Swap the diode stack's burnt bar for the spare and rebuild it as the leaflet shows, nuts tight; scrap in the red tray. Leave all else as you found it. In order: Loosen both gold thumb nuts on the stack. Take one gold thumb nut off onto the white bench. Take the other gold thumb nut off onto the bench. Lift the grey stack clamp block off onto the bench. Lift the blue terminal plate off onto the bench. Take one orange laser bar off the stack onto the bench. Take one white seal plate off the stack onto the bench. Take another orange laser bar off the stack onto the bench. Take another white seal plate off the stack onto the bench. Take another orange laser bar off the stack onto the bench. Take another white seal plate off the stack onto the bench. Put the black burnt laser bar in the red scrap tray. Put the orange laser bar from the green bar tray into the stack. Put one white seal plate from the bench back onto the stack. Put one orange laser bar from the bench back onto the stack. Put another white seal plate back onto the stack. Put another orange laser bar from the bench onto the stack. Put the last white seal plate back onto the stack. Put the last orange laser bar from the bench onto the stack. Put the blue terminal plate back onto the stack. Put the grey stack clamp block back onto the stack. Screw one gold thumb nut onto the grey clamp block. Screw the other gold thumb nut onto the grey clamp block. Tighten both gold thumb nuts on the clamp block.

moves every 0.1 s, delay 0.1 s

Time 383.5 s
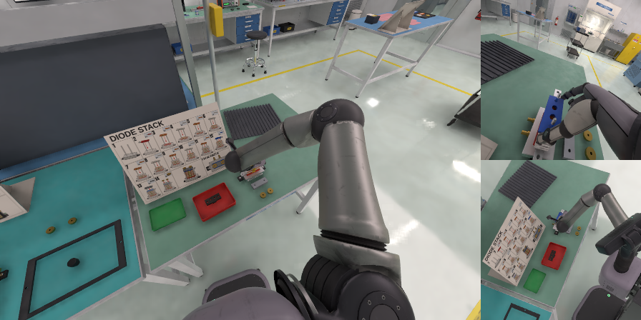C552 R516643360489588547597499525051t512495605i512580605m505538553r492535547e548555314 E482552

Ri501510498m500499506r500499504
Ri501506498m500499507r500500506
Ri501502500m500499506r500499505
Rm500500504r500500504
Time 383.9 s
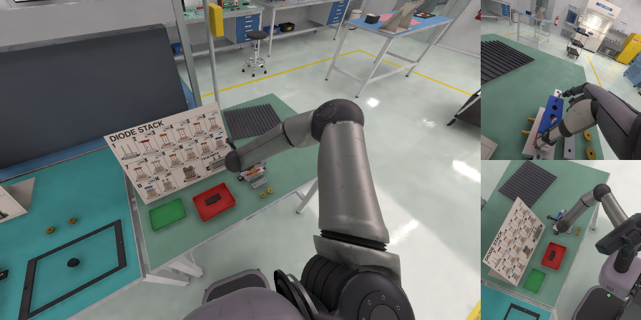C552 R516643360489588547597499525060t512490604i513589604m505536559r492534552e548555314 E482552

Rt501499500r500500503
Rm500501502
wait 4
R501496497
R502488494e509495497
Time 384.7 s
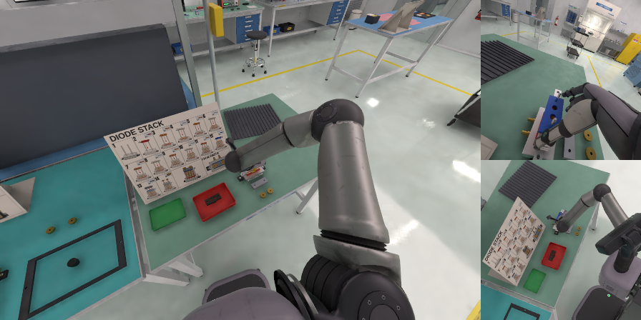C552 R516643360489588547597499525061t513489603i513589604m505537562r492534555e548555314 E482552

R507487485500499500500
R514492473500496500500
R518503468500491500500
R516512471499485500500
